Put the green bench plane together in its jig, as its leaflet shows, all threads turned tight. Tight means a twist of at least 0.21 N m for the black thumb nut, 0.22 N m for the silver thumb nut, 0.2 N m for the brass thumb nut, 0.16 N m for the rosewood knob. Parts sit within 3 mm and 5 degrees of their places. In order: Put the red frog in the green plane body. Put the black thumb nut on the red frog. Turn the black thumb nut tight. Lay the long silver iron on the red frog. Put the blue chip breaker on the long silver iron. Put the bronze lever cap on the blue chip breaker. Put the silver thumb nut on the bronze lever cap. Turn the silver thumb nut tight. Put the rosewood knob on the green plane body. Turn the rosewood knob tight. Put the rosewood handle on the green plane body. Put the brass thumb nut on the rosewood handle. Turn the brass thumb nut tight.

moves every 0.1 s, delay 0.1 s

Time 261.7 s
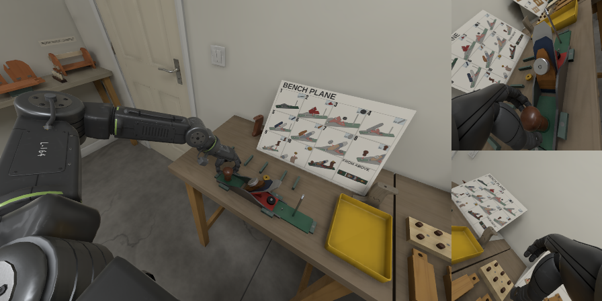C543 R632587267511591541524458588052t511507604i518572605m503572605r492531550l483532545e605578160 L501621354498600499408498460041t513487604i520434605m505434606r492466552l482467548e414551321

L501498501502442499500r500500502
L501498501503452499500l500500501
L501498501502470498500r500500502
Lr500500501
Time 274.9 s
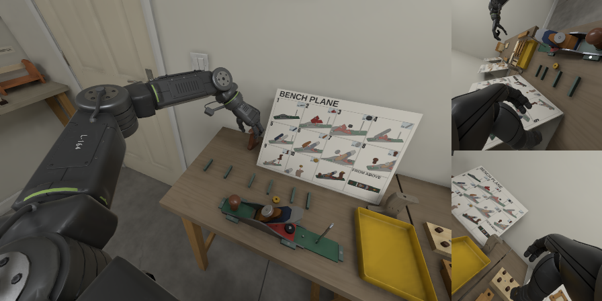C543 R632586267511591541524458588052t511507604i518572605m503572605r492531550l483532545e603578161 L520595375521594527419501558038t513486604i520435605m505435605r492466555l482467550e438550334

B516538474
B512527481
B506515490
hold
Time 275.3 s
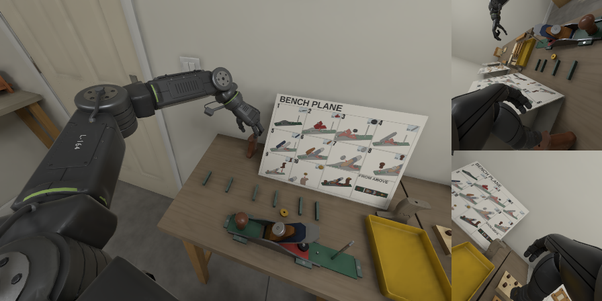C543 R633586267511591540524458588052t511507604i518572605m503572605r492531550l483532545e605579159 L520595375521594527419501558038t513486604i520435605m505435605r492466555l482467550e438550331

hold
hold
hold
hold
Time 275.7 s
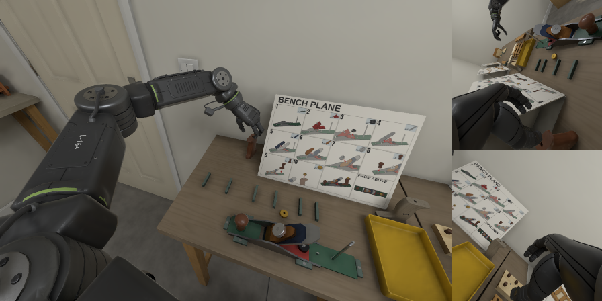C543 R632587267511591541524458587052t511507604i518572605m503572605r492531550l483532545e604579160 L520595375521594528419501558038t513486604i520435605m505435605r492466555l482467550e437550332

hold
hold
hold
L500487501
